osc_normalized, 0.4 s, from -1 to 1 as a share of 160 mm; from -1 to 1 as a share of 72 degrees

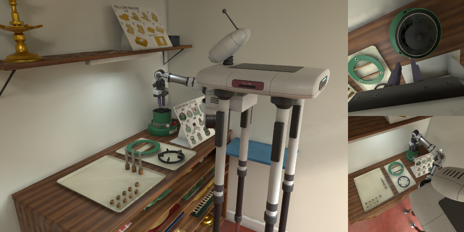R 768 -194 1095, 0 -5 -100, -10 -99 5, 26. Base. Camera -401 1225 1613, 57 -76 -31, -80 -59 -2

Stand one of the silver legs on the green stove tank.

[-0.173, 0.549, -0.039, 0.004, -0.005, -0.020, 0.53, 0.000, 0.000, 0.000]
